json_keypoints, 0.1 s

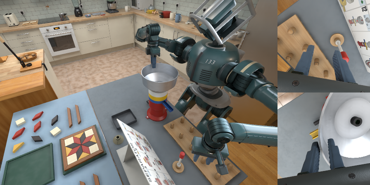R 310 -186 348, 3 9 -100, 26 96 10, 18. L 421 352 201, -1 -3 -100, 72 -69 1, 38. Base. Camera 751 469 779, -35 -69 -64, -88 47 -4
{"right": {"points": [306.3, -197.1, 467.2, 304.8, -204.2, 346.0, 314.7, -167.9, 349.6]}, "left": {"points": [422.6, 355.5, 320.5, 442.2, 332.3, 200.9, 400.5, 372.2, 200.3]}, "base": [0.0, 0.0, 0.000]}

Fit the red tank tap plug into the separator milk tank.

{"right": {"points": [306.8, -199.3, 495.5, 305.3, -206.4, 374.2, 315.1, -170.1, 377.8]}, "left": {"points": [436.6, 338.7, 313.7, 451.2, 308.4, 194.9, 406.3, 344.6, 194.1]}, "base": [-0.1, 0.0, 0.000]}
